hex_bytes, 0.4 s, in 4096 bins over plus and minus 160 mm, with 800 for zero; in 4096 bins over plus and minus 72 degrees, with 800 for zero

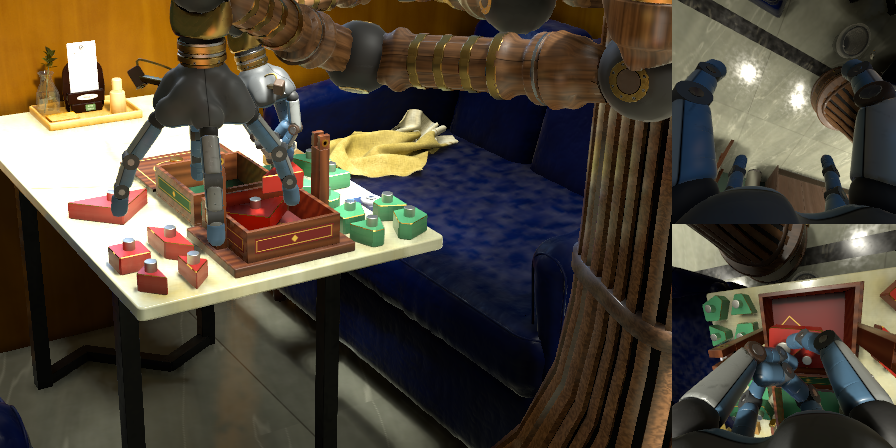R -88 719 2007, 30 94 -12, -89 33 33, 0, tips 0 13 157, 18 0 178, 0 -25 113, -19 0 178. L -156 538 1337, 0 100 0, -20 0 98, 195, tips 0 110 179, 110 0 179, 0 -110 179, -110 0 179. Base. Camera 895, 1 39 92, 100 -2 0

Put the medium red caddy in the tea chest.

88C65C9EF7FA7C8775FFF8008008008008008008008008008008008008037FF802800800800000800800800800800800800800800800800800800800800
